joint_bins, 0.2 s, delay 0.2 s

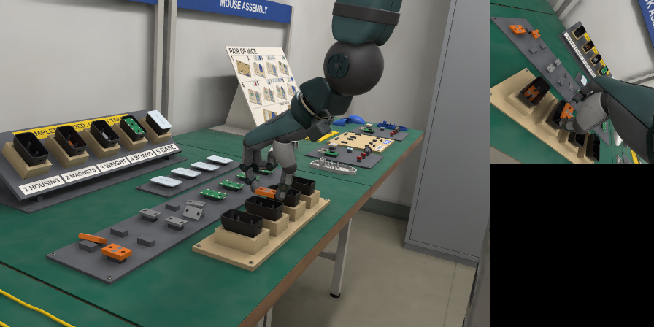R joints 106 45 129 -33 -18, -65 -447 77, -20 -2 -98, -4 -100 2, 17, tips 14 25 125, 15 69 125, 6 45 64. Torso joints 730. Base. Camera 562 -167 310, -86 -44 -28, -48 88 8

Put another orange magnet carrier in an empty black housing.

128 130 127 127 128 6 128 128 128 128 128 128 128 128 128 128 128 128 128
